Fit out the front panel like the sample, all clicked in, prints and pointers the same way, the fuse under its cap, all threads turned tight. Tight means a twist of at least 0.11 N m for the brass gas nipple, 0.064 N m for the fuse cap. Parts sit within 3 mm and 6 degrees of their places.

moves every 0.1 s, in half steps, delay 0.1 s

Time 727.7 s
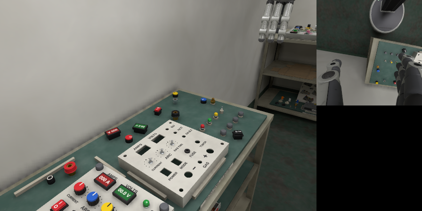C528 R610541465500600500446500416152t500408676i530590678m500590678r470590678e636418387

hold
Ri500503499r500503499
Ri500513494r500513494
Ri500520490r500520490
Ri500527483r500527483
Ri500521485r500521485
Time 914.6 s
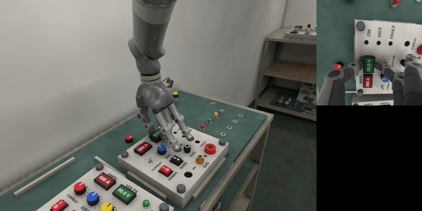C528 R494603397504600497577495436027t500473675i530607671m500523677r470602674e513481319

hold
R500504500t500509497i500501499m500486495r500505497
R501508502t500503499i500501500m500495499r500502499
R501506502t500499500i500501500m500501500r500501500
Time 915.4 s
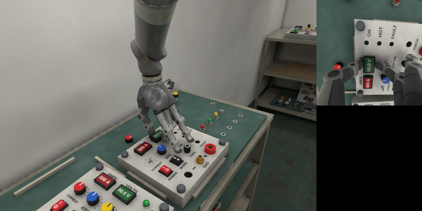C528 R494604397504600497577496436032t500470675i530606671m500526678r470602674e513481319

R499500498i500511492m500502500r500513492
R500498497i500512491m500502500r500513491
R502490499i500513490r500515488
R502480499500500503500t500503500i500510491m500496500r500514489
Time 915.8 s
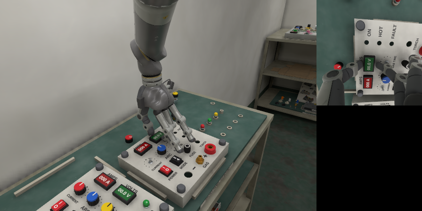C528 R494604397504600497577495436037t500469675i530616664m500529678r470612668e513480318

R502484499
R503492500t500504500m500496500
R501496502t500503500m500496500
R498496501t500503501m500496501
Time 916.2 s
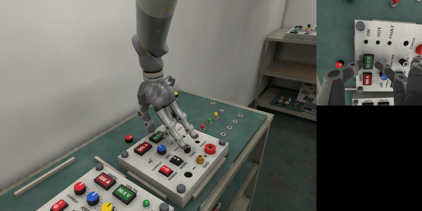C528 R494601397502600497577496436031t500471675i530620661m500525678r470622660e513478318

R500496500t500503501m500496501
Rt500504500m500495500
R500496500t500505500m500494499
Rt500505500m500494500
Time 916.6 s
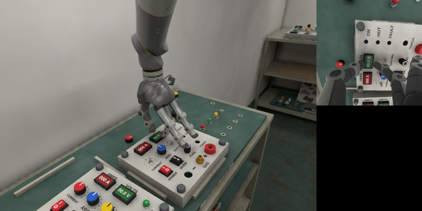C528 R494600397503600497577496436021t500475676i530619662m500520678r470623659e514478318

Rt500505500m500495500
R501502502t500505500m500495500
R501504502t500505500m500494500
R500504500t500505500m500495500
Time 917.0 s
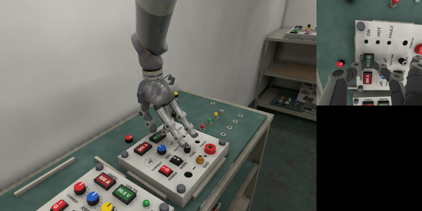C528 R494600397503600497577496436010t500480676i530619662m500514678r470623659e514478318

Rt500505500m500494500
R500504500t500505500
R500510500t500505500
R500516500t500505500
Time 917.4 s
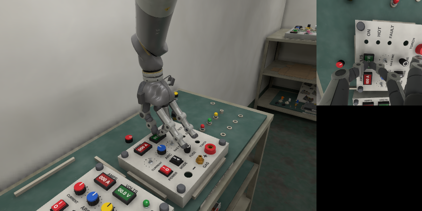C528 R494601397503600497577496436000t500486676i530619662m500508679r470623659e513479318

R502520499t500502499m500495498
R503526497t500505498i500503497m500488495r500499500
R503532497t500510495i500499501m500481491r500496504
R503534497t500512495i500496503m500478489r500493506
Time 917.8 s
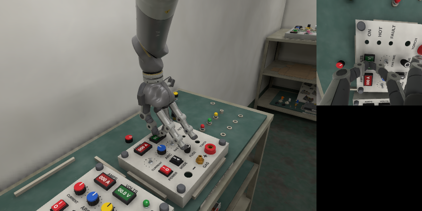C528 R494602397502600498577498436000t500489675i530619662m500508678r470622660e513479319

R505534496i500494504m500479490r500493506
Ri500494504r500492506
Ri500497502
Rr500496502
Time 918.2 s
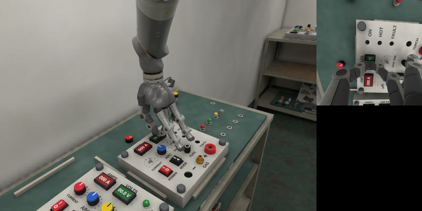C528 R494602397501600499577498436000t500490674i530608670m500507677r470612667e513479319

R505528496i500502498
R505508496
R506484498t500510496m500480491r500506496e502494493
R509472511499496498500t500503498i500504498m500490495r500506496
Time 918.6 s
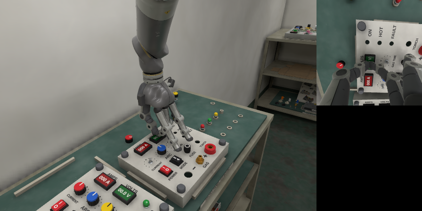C528 R494602397502600498577497436000t500489675i530603673m500506678r470603673e513479318

R513470528500486500500t500489500i500513491m500510499r500512492
R523484559499474498500t500479501i500520485m500523500r500518486
R531498586499464498500t500480501i500515488m500524501r500516488
R538508601499458498500i500509492
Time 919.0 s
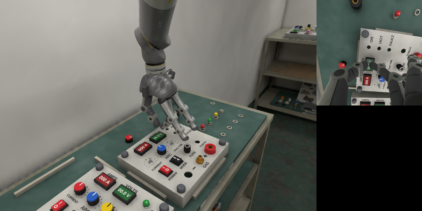C528 R498597406503600498585496448020t500476675i530617663m500520677r470616665e514476329

R542512606500454500500i500505495
R542518609500452500500m500502500r500504496
R541522604500454500500
R535520588502462499500r500502498
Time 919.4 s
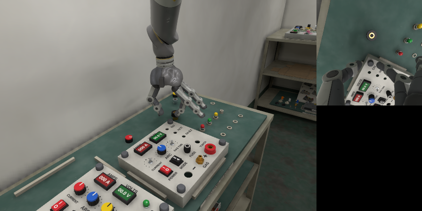C528 R506600427504600498597495477040t500467676i530623657m500531678r470623659e516477346

R527518569503472500500
R514514538501484502500
R509508516500494500500
hold
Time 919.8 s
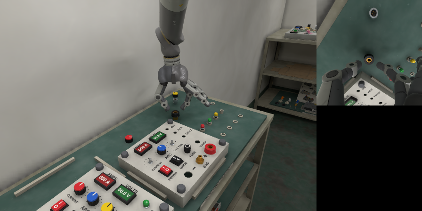C528 R512604442505600499600495499041t500467676i530624657m500531678r470625657e519481361

R500500500
R499500498501500502500
R500500500
R500500500
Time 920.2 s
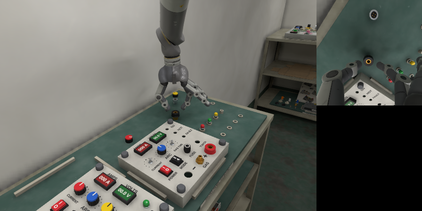C528 R512604443505600500600495500041t500467676i530624657m500531678r470625657e519481361

R500502500
R499512498
R499522498
R499526498t500503500i500499501m500495499r500498502
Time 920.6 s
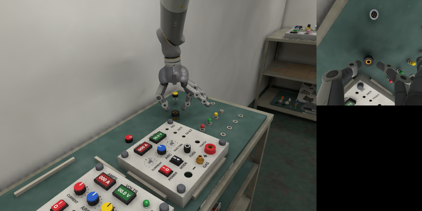C528 R512606443505600500600495500041t500467676i530624657m500531678r470625657e519482362

R500524500i500501500m500497500r500500501
Rt500504500m500496500
R500502500t500504500m500496500
Rt500504500i500499501m500496500
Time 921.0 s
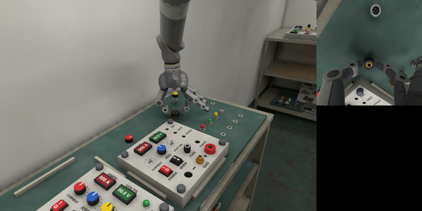C528 R512610443505600500600495500035t500470676i530626656m500528678r470625657e519484363

Rt500504500m500496500r500501499
Rt500501500m500501500
Rt500503499i500499501m500495498r500500499
Rt500506498i500495504m500489496r500497503
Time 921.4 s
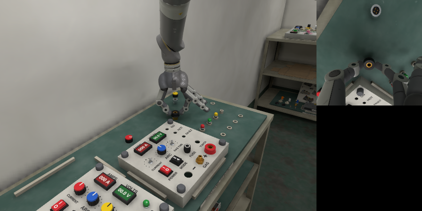C528 R511610443505600500600495500029t500472676i530625657m500525678r470623658e519484362

R502490499t500510497i500491507m500484495r500493505
R500476497i500492506r500492506
R501452486502498499500t500510497i500492506r500492506e498470473
R501434467502496499500i500492505r500492505e498452457
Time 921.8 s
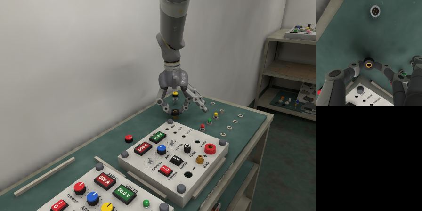C528 R512606442505600500600495500026t500473675i530616664m500523677r470614665e519480360

R500426438500494500500i500492505r500492505e503432438
R502428412499492498500i500492505r500492505
R505448394499492498500i500492505r500492505
R504468387499492498500i500492505r500493504
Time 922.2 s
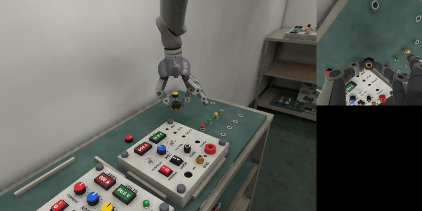C528 R512591427505600501600495505026t500473675i530606670m500523677r470605672e520464343

R503488385499490498500i500491504
R503498385499490498500
R505500384497490500500i500495502r500498501
R505500384497490500500
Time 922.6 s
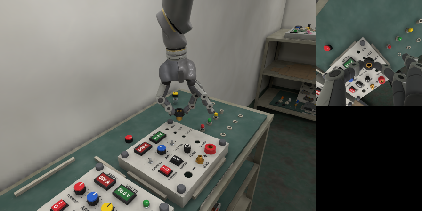C528 R513588405505600501599495511026t500473675i530597675m500523677r470599675e523457329

R502504384499490498500
R502510384499490498500
R503520385500490500500
R502528391500490500500e517498431
